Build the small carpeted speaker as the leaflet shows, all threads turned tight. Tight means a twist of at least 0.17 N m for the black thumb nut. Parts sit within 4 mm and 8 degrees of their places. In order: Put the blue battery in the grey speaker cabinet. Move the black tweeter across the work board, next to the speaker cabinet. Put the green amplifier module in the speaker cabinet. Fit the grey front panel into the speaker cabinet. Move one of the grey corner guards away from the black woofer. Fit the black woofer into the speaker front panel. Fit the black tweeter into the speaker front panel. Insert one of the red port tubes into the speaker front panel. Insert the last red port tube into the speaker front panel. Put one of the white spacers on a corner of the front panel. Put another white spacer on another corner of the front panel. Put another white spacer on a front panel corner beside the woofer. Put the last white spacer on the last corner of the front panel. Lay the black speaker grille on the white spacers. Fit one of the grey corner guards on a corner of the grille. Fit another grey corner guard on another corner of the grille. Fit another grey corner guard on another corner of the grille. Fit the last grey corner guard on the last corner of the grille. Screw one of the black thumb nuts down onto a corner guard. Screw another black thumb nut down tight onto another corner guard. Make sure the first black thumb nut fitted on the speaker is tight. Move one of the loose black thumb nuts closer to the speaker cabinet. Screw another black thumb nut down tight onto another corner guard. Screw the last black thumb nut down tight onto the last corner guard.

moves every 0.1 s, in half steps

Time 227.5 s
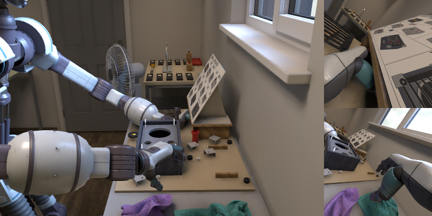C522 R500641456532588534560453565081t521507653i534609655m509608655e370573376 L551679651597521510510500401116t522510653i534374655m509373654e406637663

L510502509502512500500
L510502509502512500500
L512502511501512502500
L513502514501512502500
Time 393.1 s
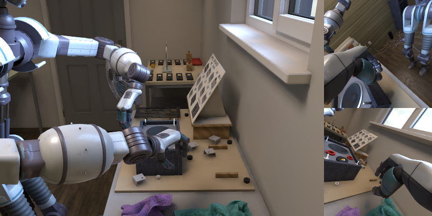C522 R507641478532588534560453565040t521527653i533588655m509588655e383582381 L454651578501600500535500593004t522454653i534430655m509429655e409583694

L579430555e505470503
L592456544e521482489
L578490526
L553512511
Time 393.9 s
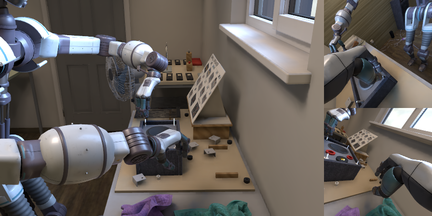C522 R507641478532588534560453565040t521527653i533588655m509588655e383582381 L474643588500600500535500594004t521455653i534430655m509429655e413581692

hold
hold
hold
hold
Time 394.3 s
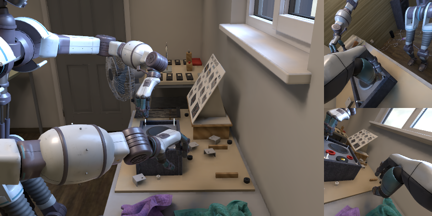C522 R507641478532588534560453565040t521527653i533588655m509588655e383582381 L474643588500600500535500594004t521455653i534430655m509429655e413581692

L500504502
L501510502500500502500
L502510500
L502506499
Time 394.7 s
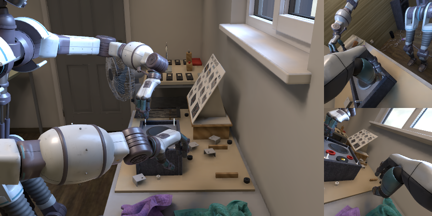C522 R507641478532588534560453565040t521527653i533588655m509588655e383582381 L474644588499600500535500594004t521455653i534430655m509429655e413581692

L500504498
L499504496
L499504496
L500504498
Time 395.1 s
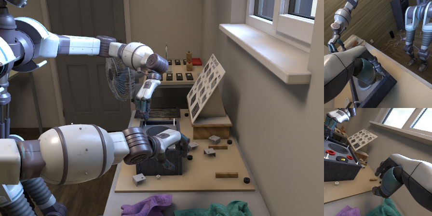C522 R507641478532588534560453565040t521527653i533588655m509588655e383582381 L474645587499600500535500594004t521455653i534430655m509429655e413582691

hold
L502504500
hold
hold
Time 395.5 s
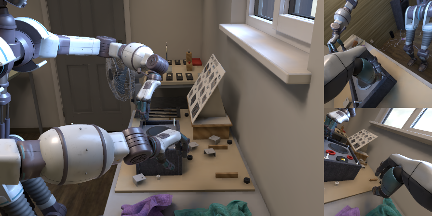C522 R507641478532588534560453565040t521527653i533588655m509588655e383582381 L474646588499600500535500594004t522455653i534430655m510429655e413582691

hold
L500510500m499505498
L500520500
L500524500i499504498
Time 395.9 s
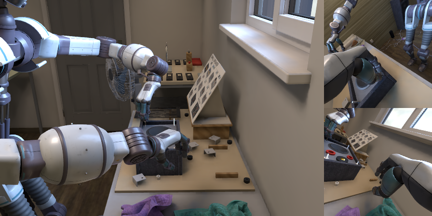C522 R507641478532588534560453565040t521527653i533588655m509588655e383582381 L474648588499600500535500594004t522455653i534430655m509430655e413583691

L502520500
L502512500
hold
Lt500492497i498505498
Lt501490497i498506498m500505497
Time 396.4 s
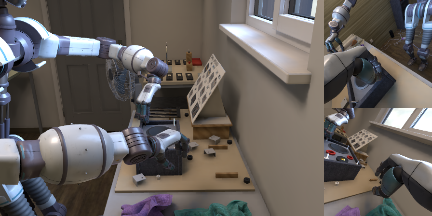C522 R507641478532588534560453565040t521527653i533588655m509588655e383582381 L474650588499600500535500594004t522454653i534430654m509430655e413584691

Lt500492498i499504499m500504498
Lt500497500i500502500m500501500
Lt500501500i501500500m500500501
Li500499500m500499500
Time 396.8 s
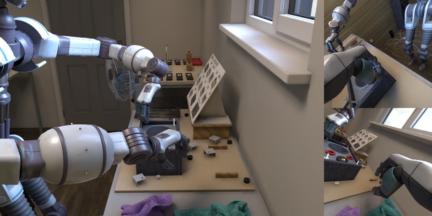C522 R507641478532588534560453565040t521527653i533588655m509588655e383582381 L474650588499600500535500594005t522455653i534430655m509429655e413584691

Lt500502500
Li500498500m500499499
Lt500504500i500496500m500497500
Lt500509500i500492500m500492500
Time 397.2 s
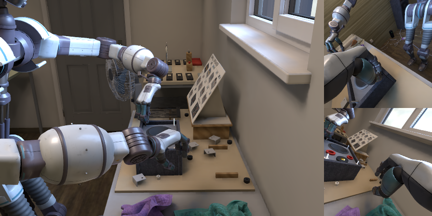C522 R507641478532588534560453565040t521527653i533588655m509588655e383582381 L474650588499600500535500594007t522455653i534428655m509427655e413584691

Lt499511501i500490500m500491500
L500504500t499512501i499490500m500495500
Lt499510501i499493500m500499500
Lt499509501m500501500
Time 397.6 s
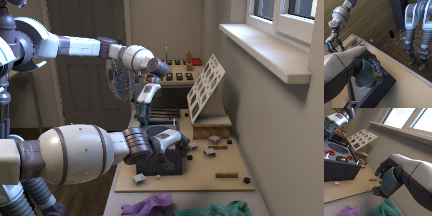C522 R507641478532588534560453565040t521527653i533588655m509588655e383582381 L474650587499600500535500594024t521463653i533418654m509420655e413584691

L501500502t500504501
L502486500t500498501i500502501
L500470500t500495500e501482504
L500456500i501504500
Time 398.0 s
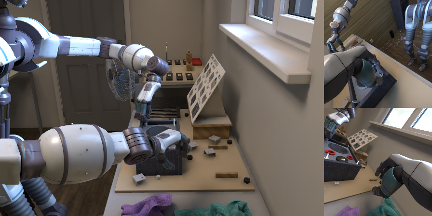C522 R507641478532588534560453565040t521527653i533588655m509588655e383582381 L475647588499600500535500594025t521465654i533418655m509420655e413582691

L498456500
L500470500i500502500
L500488500
L502498500
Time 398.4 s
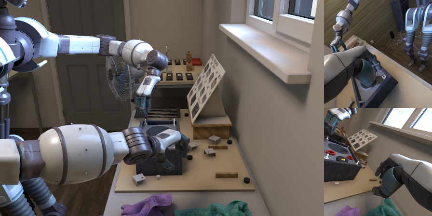C522 R507641478532588534560453565040t521527653i533588655m509588655e383582381 L474641587499600500535500594022t521463654i534421655m509420655e413580692

hold
hold
hold
L504492468500488500500t500501500i500499500m500499500
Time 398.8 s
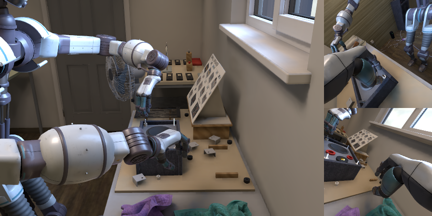C522 R507641478532588534560453565040t521527653i533588655m509588655e383582381 L475640587499600500535500594022t521463654i533421655m509420655e414580692

L512484435499472498500t500504500i500496500m500497500
L518482403499456496500e531490477
L519484389499442496500e536486472
L517486389500438494500e538488470
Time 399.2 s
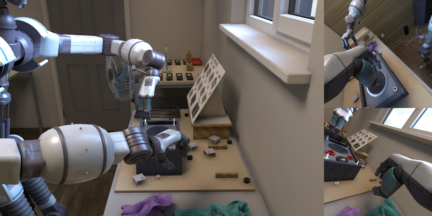C522 R507641478532588534560453565040t521527653i533588655m509588655e383582381 L478637570501600501506499600029t521467654i533418655m509418655e420578687

L516490403498440493500e537492468
L514494411498440493500e536510462
L513496413500440494500e537542449
L512502408500438494500e542580432
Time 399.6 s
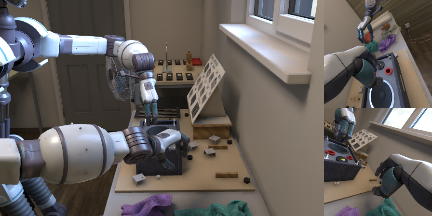C522 R507641478532588534560453565040t521527653i533588655m509588655e383582381 L482636551503600503463498593029t521467654i533417655m509418655e428581678

L518506402500432492500e547600409
L520512396502428492500e558588384
L521518392504426493500e565564362
L521532390504426493500e565554347
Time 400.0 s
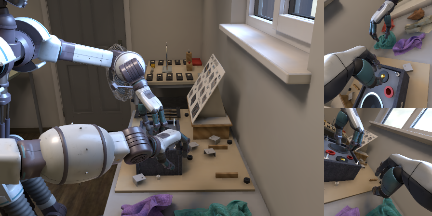C522 R507641478532588534560453565040t521527653i533588655m509588655e383582381 L486639530504600507422499563029t521467654i533417655m509418655e440598655

L518554395506430493500e551556344
L514574411505438495500e532558355
L510584443503454495500e509554399
L505590472503472497500e494550443
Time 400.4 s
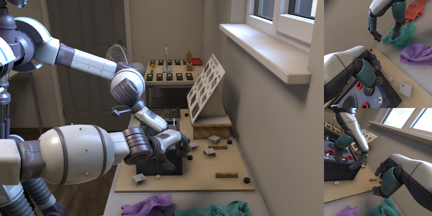C522 R507641477532588534560453565040t521527653i533588655m509588655e383582381 L489653512502599511403499524029t521467654i533417655m509418655e447609627

L501580494503486497500e487540476
L498560500500496498500
L500534500
L498518500
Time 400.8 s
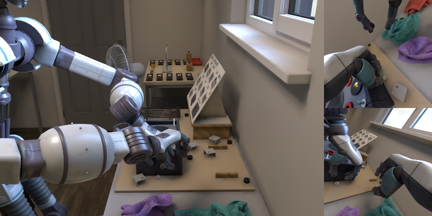C522 R507641478532588534560453565040t521527653i533588655m509588655e383582381 L489665511502599512402500518029t521467654i533417655m509418655e445616623

L500506500
hold
hold
L500504502
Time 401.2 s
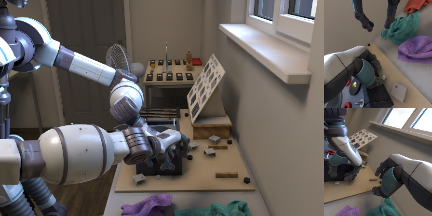C522 R507641478532588534560453565040t521527653i533588655m509588655e383582381 L489666511502599512402500518029t521467654i533417655m509418655e445616624

L501522504
L500542508
L500552508
L500550506e488516505
